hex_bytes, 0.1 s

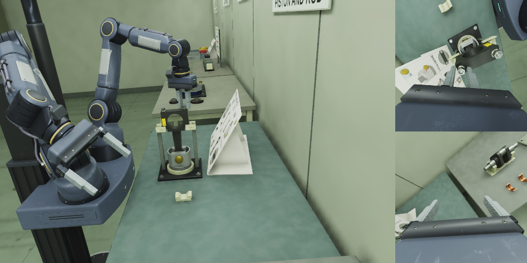R -225 306 568, 74 66 -17, -45 29 -85, 110. L -80 330 1122, 0 100 0, -86 0 51, 26. Base. Camera 631, -3 37 93, 100 8 0

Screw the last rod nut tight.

8008008008008008000007FF80080080480F584C34800800800
